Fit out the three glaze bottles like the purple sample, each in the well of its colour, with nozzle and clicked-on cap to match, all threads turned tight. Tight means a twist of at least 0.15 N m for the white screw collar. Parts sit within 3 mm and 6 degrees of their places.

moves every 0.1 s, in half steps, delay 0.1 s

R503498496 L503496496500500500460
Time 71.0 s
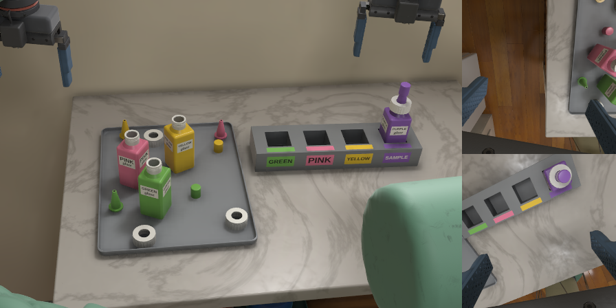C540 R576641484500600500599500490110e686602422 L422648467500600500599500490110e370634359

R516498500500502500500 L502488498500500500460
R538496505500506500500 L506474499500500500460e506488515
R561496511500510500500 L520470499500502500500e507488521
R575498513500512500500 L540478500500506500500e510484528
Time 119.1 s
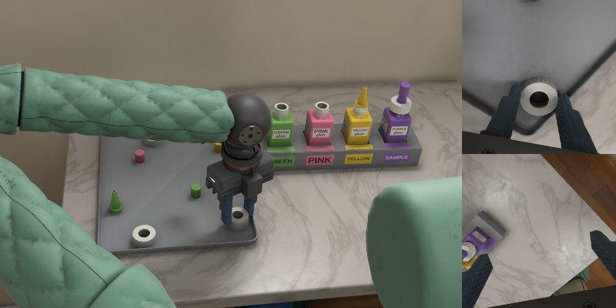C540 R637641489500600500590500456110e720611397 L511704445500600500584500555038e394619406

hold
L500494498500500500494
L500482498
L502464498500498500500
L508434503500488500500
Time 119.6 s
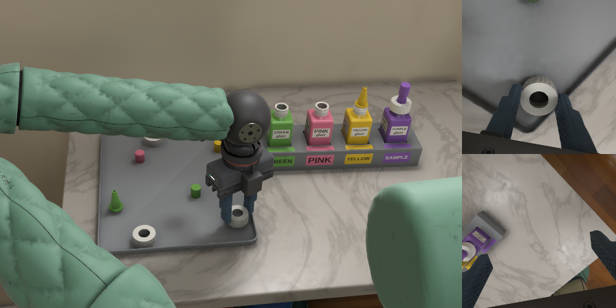C540 R637641489500600500590500456110e720611397 L511702445500600500584500555038e394619405

L515408510500476500500e520458503
L533396525500468502500e540436518
L553400542500464502500e559432537
L573418559500460500500e579436556
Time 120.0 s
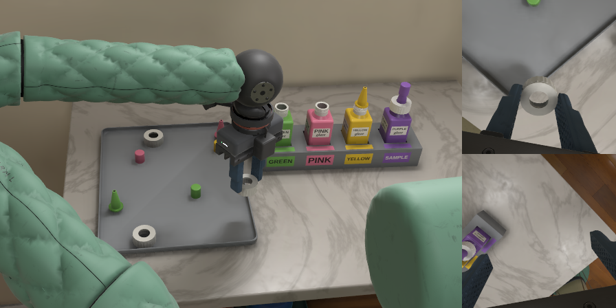C540 R636640488500600500590500456110e720610396 L515683449500600500572500569038e397611405

L583438568500458500500e590440565
L589454573500458500500e599446569
L590462575502456500500e604454567
L592464576502456498500e606462563
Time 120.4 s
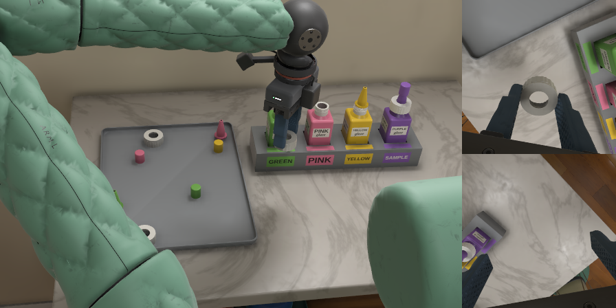C540 R637641489500600500590500456110e720610397 L533671465499600499548501588038e415597416

L594464576502456498500e611464560
L592464578502456500500e613470558
L592464578502458500500e614476554
L586468575502462498500e608484548
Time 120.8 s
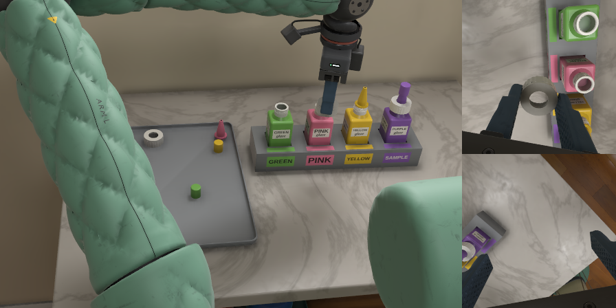C540 R637641489500600500590500456110e720610396 L553664481499600499517501599038e437588427

L577470567502468498500e601490543
L561478555502476498500e584498536
L547488541502482500500
L525504522500488500500
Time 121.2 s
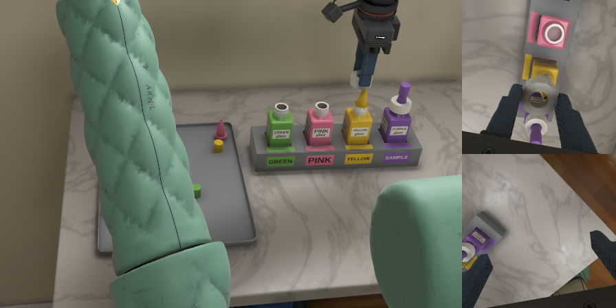C540 R637641489500600500590500456110e720610396 L569659495500600500495500600038e457583435

L509514509
L500510502500498498500
hold
hold
